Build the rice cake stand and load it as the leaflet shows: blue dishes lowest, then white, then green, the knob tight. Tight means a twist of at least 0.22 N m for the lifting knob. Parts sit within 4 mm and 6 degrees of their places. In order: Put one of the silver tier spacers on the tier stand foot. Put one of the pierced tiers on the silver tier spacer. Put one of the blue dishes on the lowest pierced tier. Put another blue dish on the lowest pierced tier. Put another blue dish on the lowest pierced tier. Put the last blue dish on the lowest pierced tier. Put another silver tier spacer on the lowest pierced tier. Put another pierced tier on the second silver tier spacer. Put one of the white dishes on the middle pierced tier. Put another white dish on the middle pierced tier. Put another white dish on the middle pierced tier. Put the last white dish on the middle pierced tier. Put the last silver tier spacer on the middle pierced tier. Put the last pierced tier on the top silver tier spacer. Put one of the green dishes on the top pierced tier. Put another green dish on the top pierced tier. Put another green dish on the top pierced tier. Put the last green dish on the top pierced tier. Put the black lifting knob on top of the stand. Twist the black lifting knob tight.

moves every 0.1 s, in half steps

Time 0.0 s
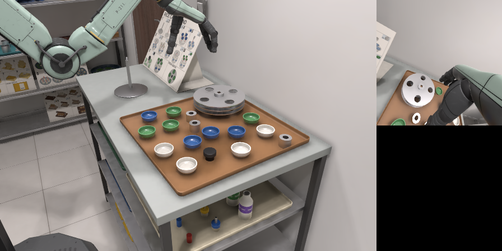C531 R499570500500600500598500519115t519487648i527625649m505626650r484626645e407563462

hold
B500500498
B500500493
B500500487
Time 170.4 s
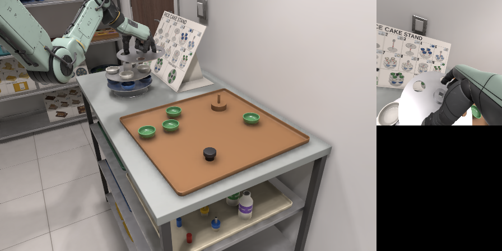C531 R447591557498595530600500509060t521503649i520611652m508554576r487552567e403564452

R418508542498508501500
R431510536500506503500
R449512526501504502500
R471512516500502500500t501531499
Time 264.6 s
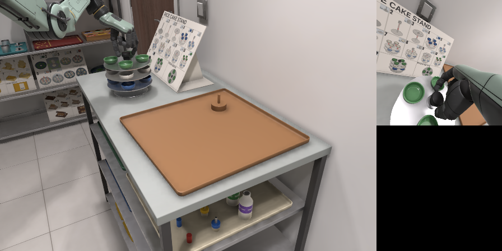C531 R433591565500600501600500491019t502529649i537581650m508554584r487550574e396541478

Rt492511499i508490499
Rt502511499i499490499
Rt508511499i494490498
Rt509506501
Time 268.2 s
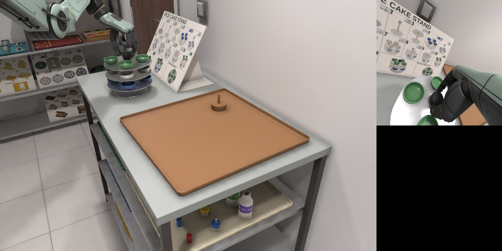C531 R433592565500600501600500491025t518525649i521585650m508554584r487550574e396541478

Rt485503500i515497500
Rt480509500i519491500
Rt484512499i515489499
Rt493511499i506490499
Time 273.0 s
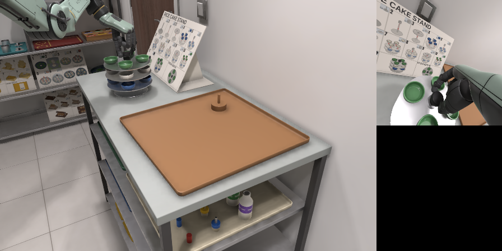C531 R433592565500600501600500491006t500538649i539573650m508554584r487550574e396541478

Rt512503499i492496497
Rt514502499i491497498
Rt516503499i490496498
Rt516505499i490495498
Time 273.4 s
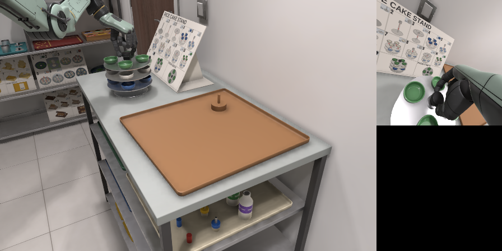C531 R433592565500600501600500491016t507531648i529579650m508554584r487550574e396541478

Rt515507499i491494498
Rt514508499i494493498
Rt509499500i496502500
Rt507496500i498504500
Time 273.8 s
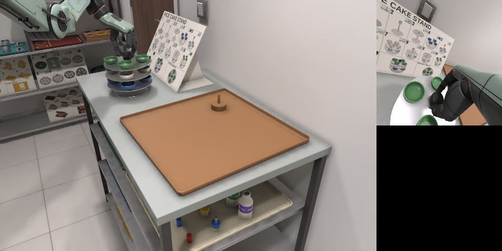C531 R433592565500600501600500491021t517528649i521582650m508554584r487550574e396541478

Rt503496500i499505500
Rt495498500i506502500
Rt485502500i513498500
Rt480508500i518492500
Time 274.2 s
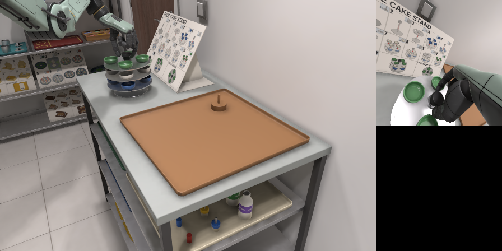C531 R433592565500600500600500491024t509526649i530584650m508554584r487550574e396541478

Rt482511500i516490500
Rt492511499i508490499
Rt502511500i500490499
Rt508510500i494490498
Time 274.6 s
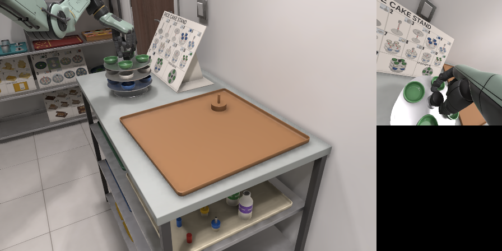C531 R433592565500600501600500491007t497538648i541573650m508554584r487550574e396541478

Rt509506501
Ri495495498
Rt509504500i495495498
Rt511503500i494496498
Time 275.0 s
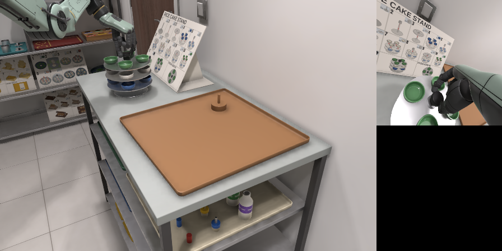C531 R433592565500600501600500491006t499538648i538573650m508554584r487550574e396541478

Rt512502499i492497498
Rt514502500i492497498
Rt515503500i491496498
Rt515504500i492495498
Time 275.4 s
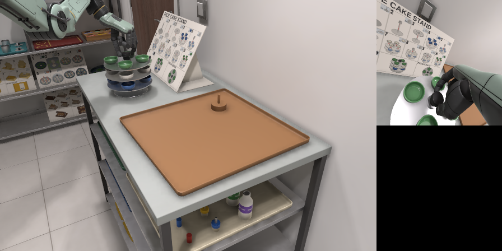C531 R433592565500600501600500491015t505532648i530578650m508554584r487550574e396541478

Rt513506499
Rt508498500i496502500
Rt506496500i499504500
Rt505495501i500505500
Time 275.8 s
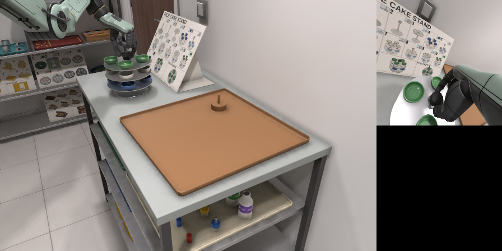C531 R433592565500600501600500491021t512528648i526583650m508554584r487550574e396541477

Rt499497500i503503500
Rt492501500i508499500
Rt486506500i513494500
Rt486509500i514491500
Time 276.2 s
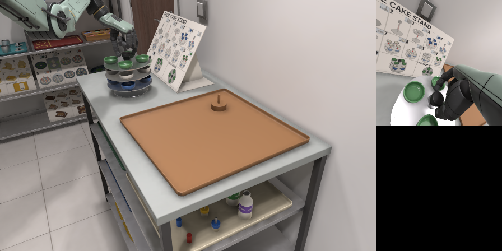C531 R433592565500600501600500491019t502529649i536581650m508554584r487550574e396541478

Rt491510500i508491500
Rt499510500i501491499
Rt506510500i495490498
Rt509510500i494491498
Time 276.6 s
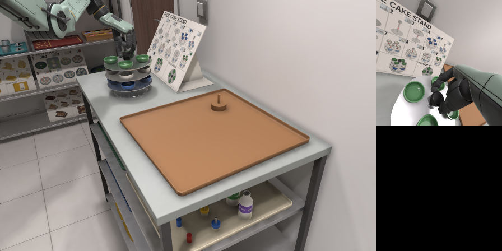C531 R433592565500600500600500491005t498538649i540572650m508554584r487550574e396541478

Rt509505500i495494498
hold
Ri495495498
Rt509504500
Ri495495498
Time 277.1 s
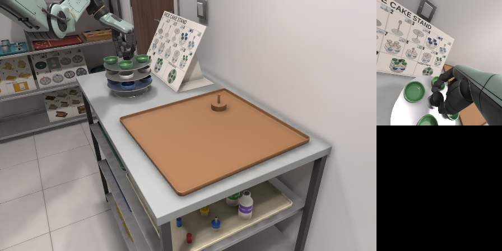C531 R433592565500600501600500491007t499538648i538573650m508554584r487550574e396541478

Rt510504500i495495498
Rt510504500i495496498
Rt511504500
hold
